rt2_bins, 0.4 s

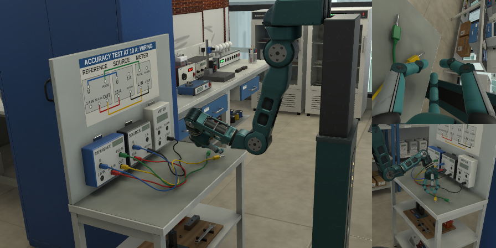R 379 -159 871, -43 -66 -62, -89 18 42, 29, tips 0 -23 152, 20 11 153, -20 11 152. Base. Camera -275 1485 1535, 42 -86 -30, -90 -43 -5

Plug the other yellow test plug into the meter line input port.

0 128 126 119 124 123 119 206 128 128 128 128 128 128 128 128 128 128 128 128
